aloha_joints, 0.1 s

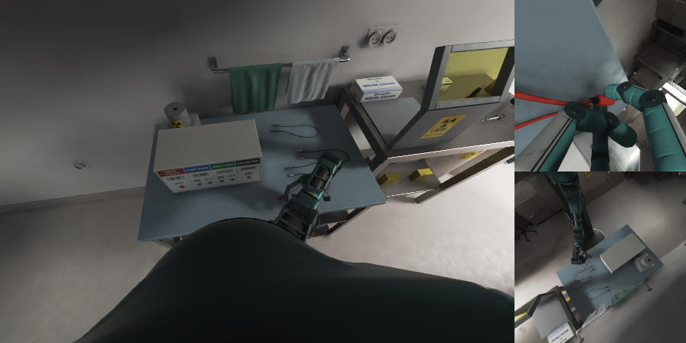R joints 46 33 55 4 -96 -154, 367 -218 28, -23 73 -64, -19 61 77, 23, tips 0 30 106, 12 7 151, -13 8 151. Torso joints 711. Base. Camera 96 -15 791, 50 -11 -86, -22 -98 0
[0.808, 0.572, 0.954, 0.073, -1.683, -2.684, 0.15, 0.000, 0.030, 0.106, 0.012, 0.007, 0.151, -0.013, 0.008, 0.151, 0.711, 0.000, 0.000, 0.000]

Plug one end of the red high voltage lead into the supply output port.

[0.809, 0.568, 1.000, 0.075, -1.728, -2.681, 0.05, 0.000, 0.029, 0.106, 0.002, 0.000, 0.145, -0.002, 0.001, 0.145, 0.711, 0.000, 0.000, 0.000]
